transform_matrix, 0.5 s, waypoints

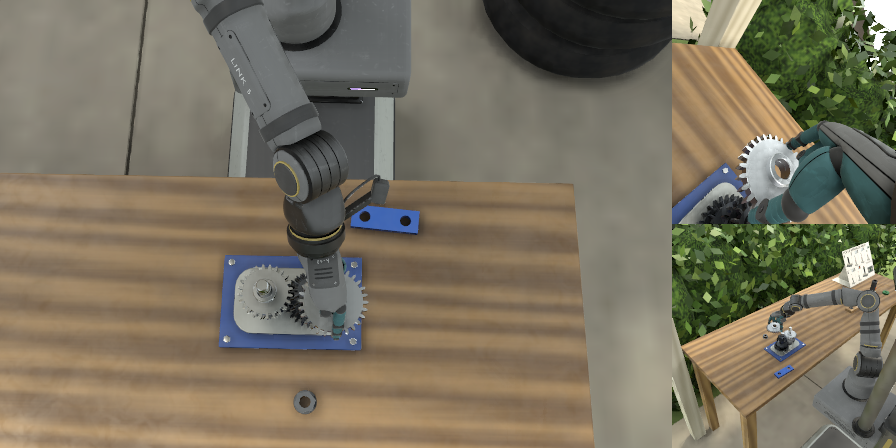R 551 76 167, 1 1 -100, 99 10 1, 50, tips 13 -2 104, 14 85 105, 5 38 53. Base. Camera 708 86 1035, -28 -1 -96, -3 100 0
matrix: -0.104 0.995 0.009 0.551 0.995 0.104 0.006 0.076 0.005 0.010 -1.000 0.167; gripper: 0.050; thumb: 0.013 -0.002 0.104; index: 0.014 0.085 0.105; middle: 0.005 0.038 0.053
base: 0.000 0.000 0.000

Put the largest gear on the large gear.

matrix: -0.011 1.000 0.007 0.525 1.000 0.011 -0.003 -0.017 -0.003 0.007 -1.000 0.159; gripper: 0.036; thumb: 0.015 0.031 0.102; index: 0.013 0.053 0.107
base: 0.001 0.000 0.000
